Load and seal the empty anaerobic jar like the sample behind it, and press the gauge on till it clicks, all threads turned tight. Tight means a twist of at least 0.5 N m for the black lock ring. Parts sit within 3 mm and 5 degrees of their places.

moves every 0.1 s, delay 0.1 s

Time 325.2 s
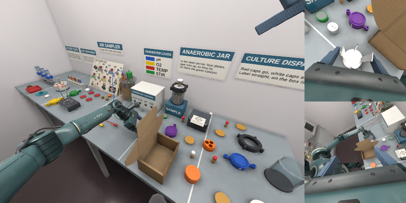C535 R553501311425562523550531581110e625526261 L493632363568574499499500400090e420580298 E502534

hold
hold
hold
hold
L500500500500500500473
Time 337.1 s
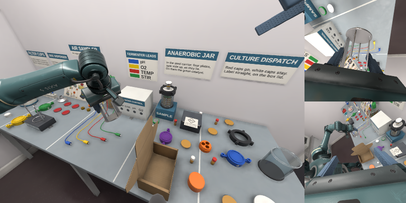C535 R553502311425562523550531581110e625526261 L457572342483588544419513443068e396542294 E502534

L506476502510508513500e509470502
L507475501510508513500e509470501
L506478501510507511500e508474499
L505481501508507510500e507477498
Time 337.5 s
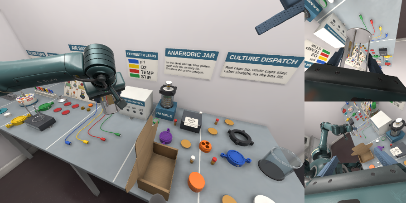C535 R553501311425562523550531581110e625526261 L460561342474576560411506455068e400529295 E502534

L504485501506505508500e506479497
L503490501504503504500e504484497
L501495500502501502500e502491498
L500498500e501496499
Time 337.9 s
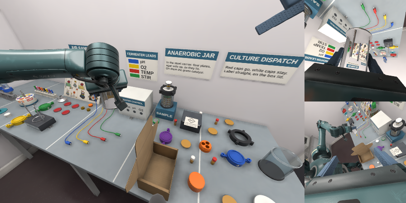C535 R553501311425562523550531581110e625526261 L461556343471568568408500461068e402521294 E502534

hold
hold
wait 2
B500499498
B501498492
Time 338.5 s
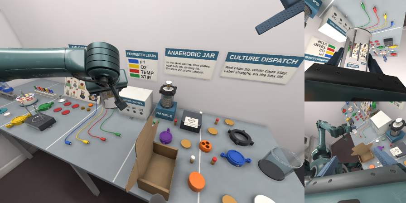C535 R553501311425562523550531581110e625526261 L461556343471567568408500461068e403519293 E502534

B502496482
B503494472
B504493463
B505491454
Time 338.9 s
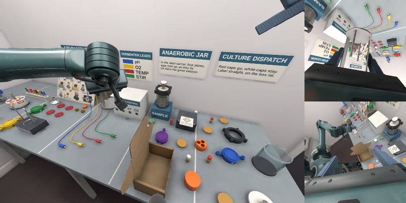C535 R553501311425562523550531581110e625526261 L461556343471567568408500461068e403520293 E502534

B506489447
B507487439
B508486434
B508485428
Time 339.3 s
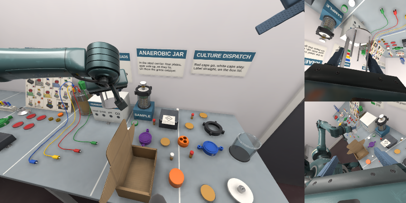C535 R553501311425562523550531581110e627526258 L461556343471567568408500461068e406520296 E502534

B508484424
B508484421
B509483419
B509483418
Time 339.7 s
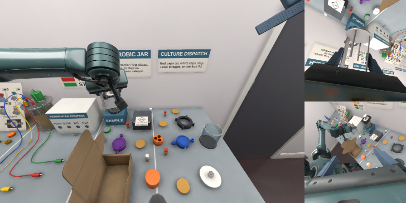C535 R553501311425562523550531581110e625526261 L461556343471567568408500460068e403520293 E502534

L500500500501501500500 B509483418
B508483420
L500499499500500500500 B508484424
L500499499 B508485427
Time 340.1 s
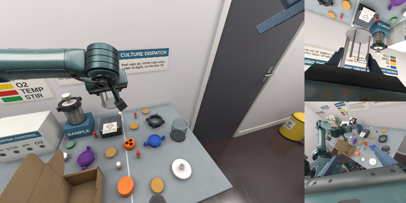C535 R553501311425562523550531581110e625526261 L461556343471567569408500461068e402520293 E502534

B507486433
B506487438
B506489445
B506491453
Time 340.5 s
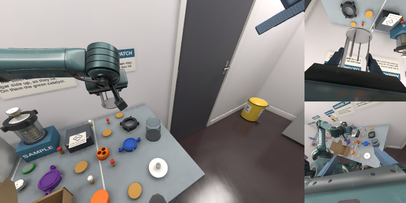C535 R553501311425562523550531581110e625526261 L461556343471567568408500461068e403520293 E502534

B505492461
B503494471
B502496480
B501498489
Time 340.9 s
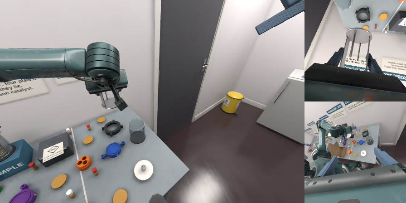C535 R553501311424562523550531581110e625526261 L461556343471567568408500461068e402520293 E502534

hold
hold
hold
hold
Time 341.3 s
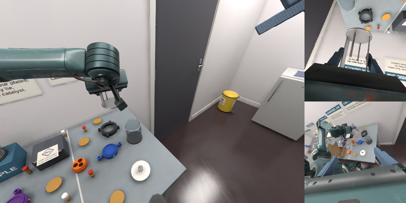C535 R553501311425562523550531581110e625526261 L461556343471567568408500461068e403520293 E502534

hold
L500512495500497500500e503500502
L501526489500494500500e508496504
L502538484500491500500e515492506
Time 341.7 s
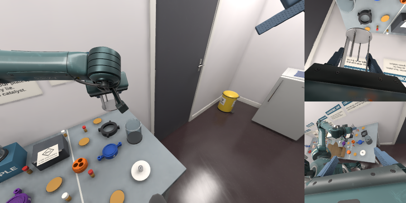C535 R553501311425562523550531581110e625526261 L462561341468567567410500457068e404519294 E502534

L502545482500489500500e521493510
L501549480500488500500e525499513
L501550479500488500500e529502515
L501550479500488500500e529511517
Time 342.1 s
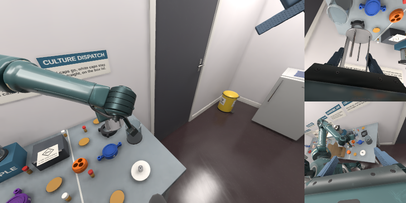C535 R553501311425562523550531581110e625525261 L462579333458567562417500444068e411517298 E502534

L501549479500488500500e527522518
L501550479500487500500
L501550480500488499500
L501551480500489499500
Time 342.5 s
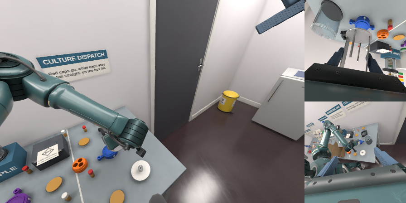C535 R553501311425562523550531581110e625525261 L462601324447567553429500429068e424526305 E502534

L501550482500490500500
L501548488500494500500
L501543495500498500500
L500531499
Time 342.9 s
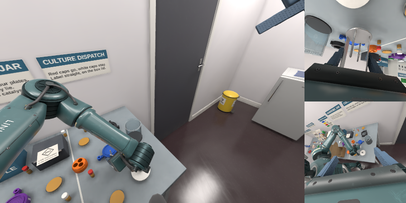C535 R553501311425562523550531581110e625525261 L462622318442567546438501422068e432543309 E502534

L500519500
L500509500
hold
hold
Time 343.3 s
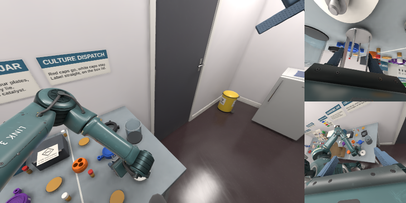C535 R553501311425562523550531581110e625525261 L462630318442567546438501422068e435549310 E502534

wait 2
L500500500
L500502500
L500504500
L500504500
L500504500
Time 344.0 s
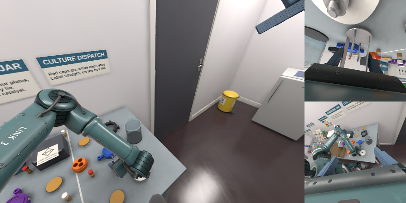C535 R553501311425562523550531581110e625525261 L462631318442567546438501422068e435550310 E502534

L500504499
L500503499
L500500500
hold
hold
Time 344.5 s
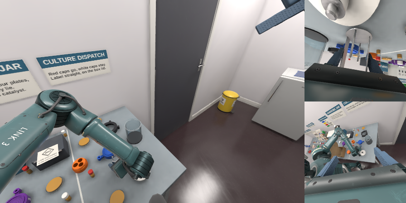C535 R553501311425562523550531581110e625525261 L462631318442567546438501422068e435550310 E502534

hold
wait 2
L500500500500499500520
hold
hold
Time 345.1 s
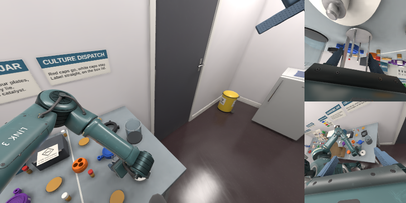C535 R553501311425562523550531581110e625525261 L462631318442567546439501421081e435551310 E502534

L500500499
hold
hold
L500494500
L500481500
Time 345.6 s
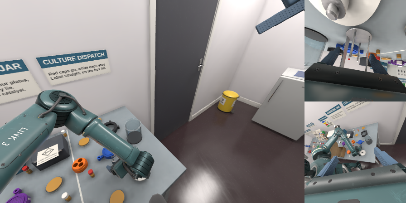C535 R553501311425562523550531581110e625525261 L462631318442567546439501421088e435551310 E502534

L501466501
L501454501
L504456495498500497500e492460497
L512470484495499491500e494467496
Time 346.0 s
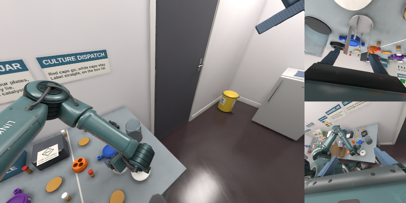C535 R553501311425562523550531581110e625525261 L462618318442567546439501421088e432542309 E502534

L518485476493498486500
L517497472491498484500
L515503470490499483500
L511508469490499484500
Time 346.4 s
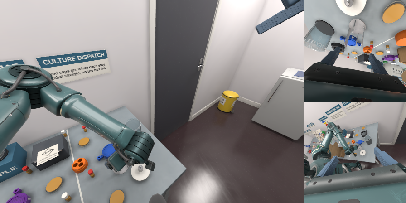C535 R553501311425562523550531581110e625526261 L468610309455581538440504420088e427533308 E502534

L507512470490499484500
L502517471489499484500
L497521474488499485500e463522487
L494523478488499486500e460526483
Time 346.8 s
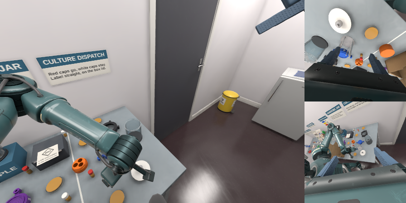C535 R553501311425562523550531581110e625526261 L471615296475594523442505418088e416539305 E502534

L493523482488498487500e461520480
L493521486489499488500
L493516490492499491500
L495510494495499494500
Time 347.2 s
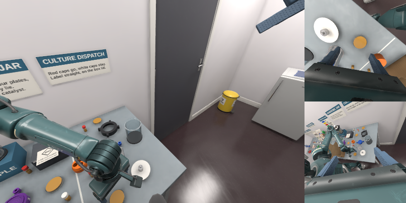C535 R553500311425562523550531581110e625525261 L469623288494600505444501417088e400547297 E502534

L498505497497500497500
hold
hold
hold
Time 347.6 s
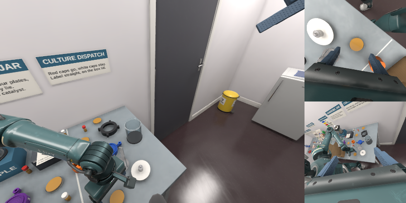C535 R553500311425562523550531581110e625525261 L467626286500600500445500417088e396549293 E502534

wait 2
L502509497500500500488
L504519494
L503525494
L502526497
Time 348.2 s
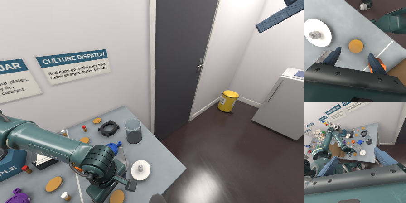C535 R553500311425562523550531581110e625525261 L468630285500600500445500417078e397551294 E502534

L500522499
L500515500
L500507500
L500502500
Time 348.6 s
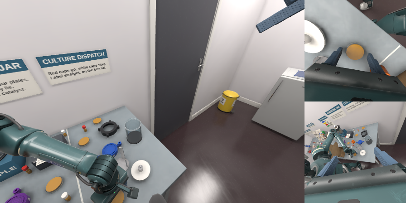C535 R553500311425562523550531581110e625525261 L469639284500600500445500417076e399557295 E502534

hold
hold
L500500500500500500477
hold
hold
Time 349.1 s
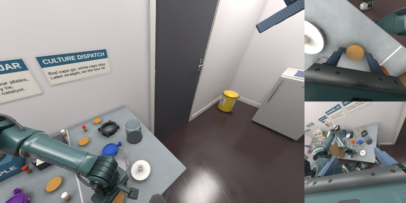C535 R553500311425562523550531581110e625525261 L469640284500600500445500417065e399558295 E502534

hold
hold
hold
L500494500
L500483500
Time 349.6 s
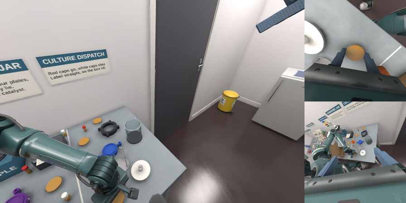C535 R553500311425562523550531581110e625525261 L469640284500600500445500417057e399558295 E502534

L501470501
L501460502500501500500e495473500
L501456507500505500500
L502459516500510500500
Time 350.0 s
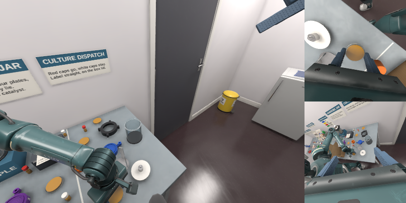C535 R553501311425562523550531581110e625525261 L469626285500600500443500418057e397548294 E502534

L502462524499514500500
L499464528499516500500
L495471533500517500500
L492482538500517500500
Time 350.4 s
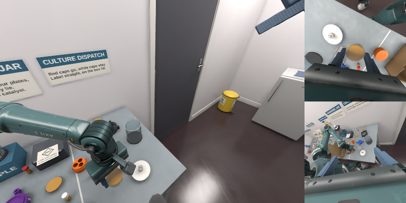C535 R553501311425562523550531581110e625526261 L469612293500600499429500429057e395540293 E502534

L491494540500516500500
L492504541501515500500
L494511533501513500500e505504504
L497514520500508500500e504503504
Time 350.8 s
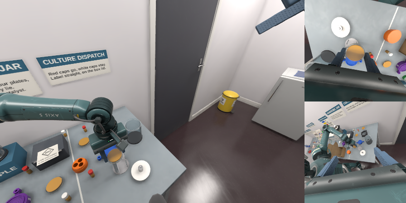C535 R553501311425562523550531581110e625525261 L466608310500600500415500448057e394538292 E502534

L499512508500504500500
L500506502
L500502500501500500500
hold
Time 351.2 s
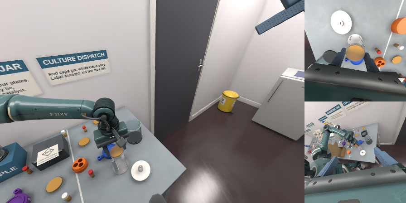C535 R553501311425562523550531581110e625526261 L465613316500600500411500455057e395540293 E502534

hold
hold
L500504500
L500510500
L500518499
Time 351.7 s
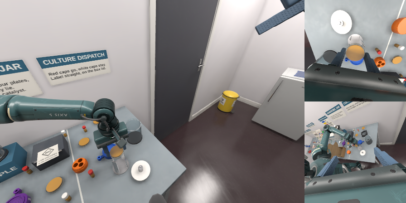C535 R553501311425562523550531581110e625526261 L465614316500600500411500455057e395541293 E502534

L500525499
L500532500
L499536500
L500536500
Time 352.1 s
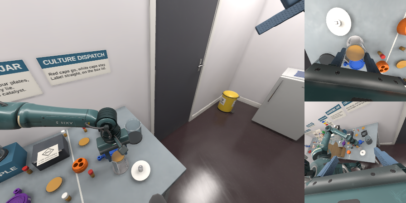C535 R553501311425562523550531581110e625526261 L465624316500600500411500455057e396545294 E502534

L500534500
L500525500
L500514500
L500506499
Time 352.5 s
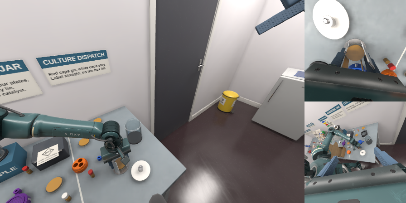C535 R553501311425562523550531581110e625526261 L465638316500600500411500455057e399553295 E502534

hold
hold
hold
L500500500500500500519
hold
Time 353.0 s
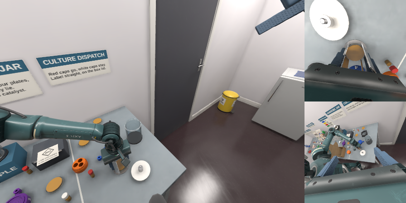C535 R553501311425562523550531581110e625526261 L465639316500600500411501455057e399553295 E502534

hold
hold
hold
hold
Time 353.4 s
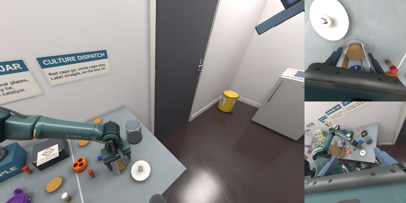C535 R553501311425562523550531581110e625526261 L465639316500600500411501455076e399553295 E502534

L500493501
L500481501e498487500
L500467500
L501456500
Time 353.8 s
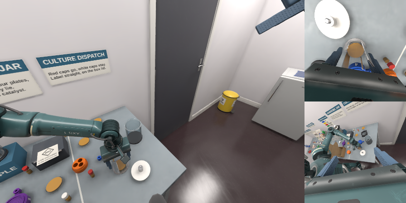C535 R553501311425562523550531581110e625525261 L465633316500600500411500455076e398551295 E502534

L499451499500499500500
L494451498499498500500
L482462494499494500500
L465482488500488500500
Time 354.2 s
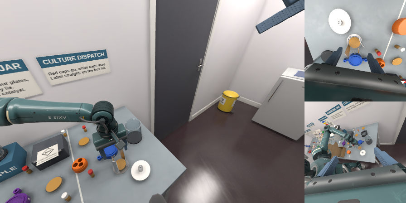C535 R553501311425562523550531581110e625525261 L463612315500600500412500453076e394541292 E502534

L453498485500484500500e465499461
L449505485499482500500
L450509487500482501500
L451514487500483501500
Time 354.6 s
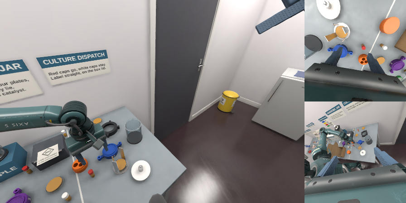C535 R553501311425562523550531581110e625525261 L441612309500600500428500430076e377541272 E502534

L451516488500483501500
L452517489499483501500
L452519488499483500500
L453519488500483500500
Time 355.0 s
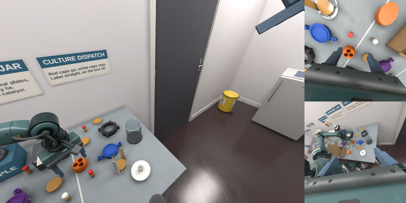C535 R553501311425562523550531581110e625526261 L422619305500600500446500416076e370545257 E502534

L455518487500484501500
L459516488500485501500
L467512490500488501500
L477508493500492501500
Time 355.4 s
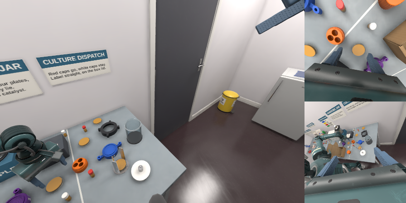C535 R553501311425562523550531581110e625526261 L402627300500600500469500405076e366547238 E502534

L488504496500496500500
L496502499500498500500
hold
hold
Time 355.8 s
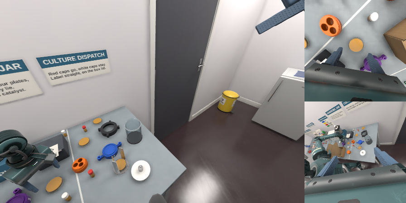C535 R553501311425562523550531581110e625525261 L399628299500600500473500404076e366547236 E502534

L500500500
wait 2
L503509498
L505519497
L504525497
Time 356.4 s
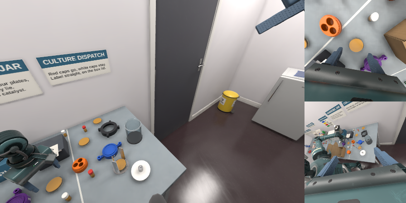C535 R553501311425562523550531581110e625525261 L400631298500600500472500404076e366547238 E502534

L501525499
L500520500
L500514500
L500507500
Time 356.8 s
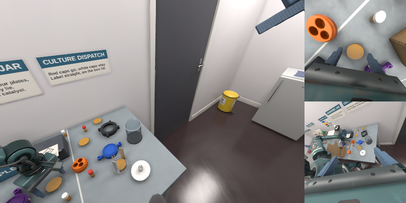C535 R553501311425562523550531581110e625525261 L400639298500600500472500404076e367548241 E502534

hold
hold
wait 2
L500500500500500500477
hold
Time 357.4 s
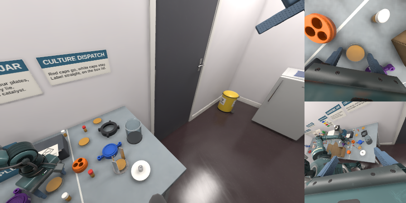C535 R553501311425562523550531581110e625525261 L400641298500600500472500404076e367548242 E502534

hold
hold
hold
hold
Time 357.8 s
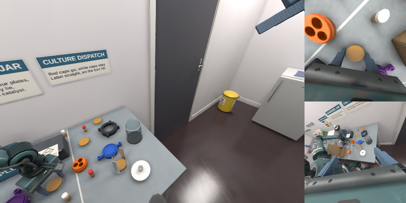C535 R553501311425562523550531581110e625525261 L400641298500600500473500404056e367548242 E502534

L500498500
L500488500
L501475500
L505464502500502499500
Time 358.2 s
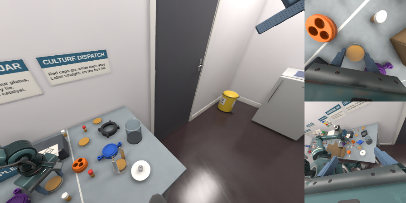C535 R553501311425562523550531581110e625525261 L401636298500600500473500404056e366547239 E502534

L511459505500504499500
L524465511500509500500
L536475516500514500500
Re500501500 L543480518500517500500e505494540
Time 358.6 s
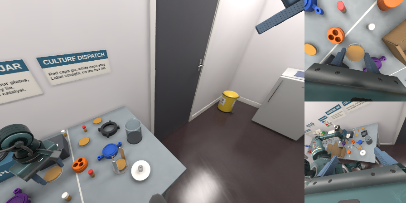C534 R553501311425562523550531581110e625525261 L408622301500600500463500407056e366547239 E502534

L545480517500517500500
L545480515500517500500
L547483512500517499500
L547485511500517499500
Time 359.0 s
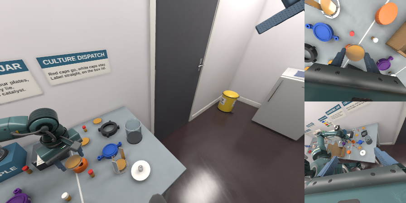C535 R553501311425562523550531581110e625526261 L427614307500600500441500420056e370544257 E502534

L548487511500517500500
L549491512500517500500
L550496512500517499500e532491545
L548500512500516499500
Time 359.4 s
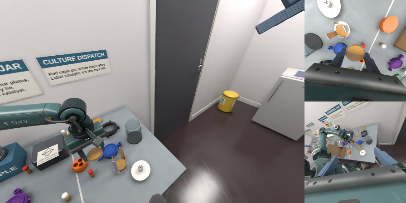C535 R553501311425562523550531581110e625526261 L448609312500600500422500437056e380540277 E502534

L544504511501515500500
L530510508501510500500
L516513505500506499500
L506509502
